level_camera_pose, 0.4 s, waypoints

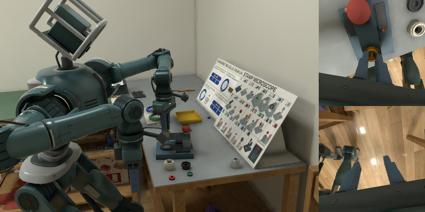R -92 467 716, -1 100 -1, 12 -1 -99, 47. L -1 504 1151, 1 100 0, -48 0 -88, 15. Base. Camera 616, -2 33 94, 100 5 0
R477617429499600499512499401047 L500626538501600500452500412015 B500500500

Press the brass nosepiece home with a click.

L499631537500600499451500413015
